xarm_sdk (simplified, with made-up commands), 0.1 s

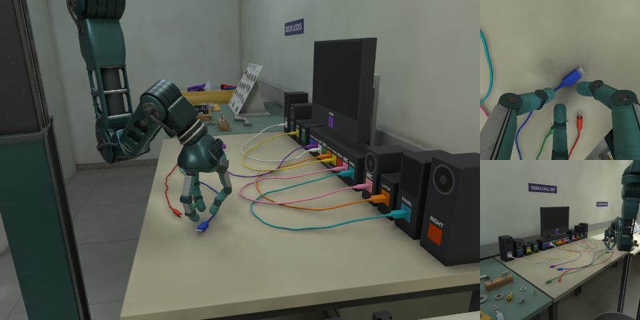R 228 -256 885, 0 0 -100, -93 36 0, 28, tips 0 -17 152, 30 17 152, -14 8 152. Base. Camera 42 -922 1210, 36 88 -30, 92 -38 -3
arm.set_servo_cartesian([227.6, -256.2, 885.3, 179.8, 0.0, -111.4])
arm.set_gripper_position(164)
arm.move_thumb(0.0, -16.8, 152.2)
arm.move_index(30.1, 17.4, 152.3)
arm.move_middle(-13.9, 8.0, 152.4)
base.move(0.0, 0.0, 0.0)

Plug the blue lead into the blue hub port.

arm.set_gripper_position(177)
arm.move_thumb(0.0, -16.9, 152.2)
arm.move_index(33.2, 19.5, 152.7)
arm.move_middle(-14.0, 8.6, 152.5)
